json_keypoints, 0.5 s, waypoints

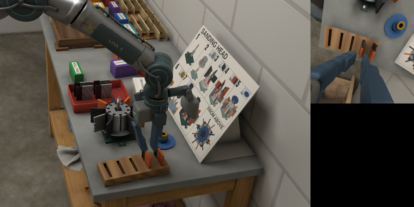R 698 -250 101, 0 -1 -100, 100 7 0, 17. Camera 291 -1296 993, 30 78 -55, 95 -31 8
{"arm": {"points": [697.8, -249.7, 221.3, 679.3, -251.7, 101.3, 716.2, -248.9, 101.3]}}

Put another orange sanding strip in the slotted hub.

{"arm": {"points": [695.3, -250.0, 164.3, 676.8, -251.8, 44.3, 713.7, -249.3, 44.3]}}
